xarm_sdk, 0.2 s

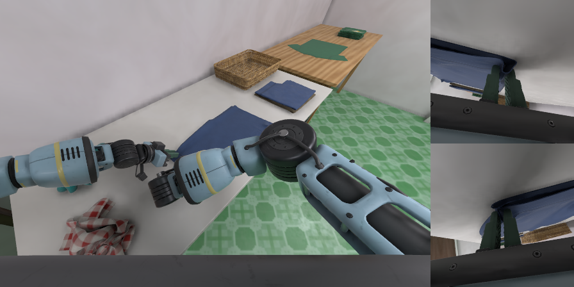R 484 55 20, 63 -36 -69, 55 83 7, 7. L 575 175 20, 52 -50 -70, 65 76 -6, 10. Base. Head 0 50. Camera 190 0 544, 64 0 -76, 0 -100 0
right.set_servo_cartesian([484.3, 55.1, 20.3, 174.0, 46.0, 142.0])
right.set_gripper_position(53)
left.set_servo_cartesian([574.7, 174.9, 20.1, -175.2, 45.5, 143.0])
left.set_gripper_position(80)
base.move(0.0, 0.0, 0.0)
head.move(-0.1, 50.0)

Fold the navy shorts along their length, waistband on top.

right.set_servo_cartesian([486.4, 57.1, 16.3, 174.3, 45.5, 142.3])
right.set_gripper_position(31)
left.set_servo_cartesian([572.8, 173.9, 15.2, -175.2, 44.8, 142.9])
left.set_gripper_position(58)
base.move(0.0, -0.1, 0.0)
